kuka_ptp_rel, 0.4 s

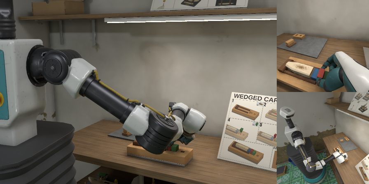R joints -2 57 95 86 -45 15, 466 -406 875, 10 62 -78, 99 -17 -1, 12, tips 16 27 124, 15 65 125, 6 45 62, -10 43 56, -22 42 51. Torso joints 363. Base. Camera -807 -702 1374, 92 32 -21, 32 -95 -2

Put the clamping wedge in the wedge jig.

PTP_REL {A1 0.55, A2 -1.05, A3 -1.08, A4 0.09, A5 -0.55, A6 -1.14}
GRIP(0.0)
